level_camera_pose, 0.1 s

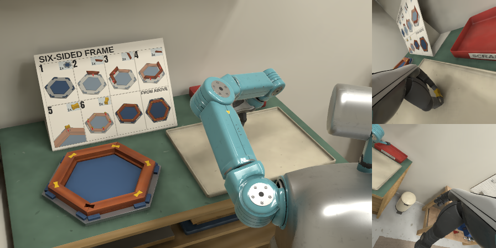R 747 591 1044, 0 100 0, -3 0 100, 96, tips 15 -12 123, 21 106 124, 4 106 125. L 172 868 1257, 0 100 0, 100 0 -2, 10, tips 15 -29 124, 15 -64 125, 6 -43 73. Base. Camera 891, 1 56 83, 100 -3 0
R687648511500600500497500600096t500500500i500500500m500500500 L543717564500600500600500498010t500500500i500500500m500500500 B500500500

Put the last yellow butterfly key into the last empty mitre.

L543717564500600500600500498000t501489497i502510496m500500497
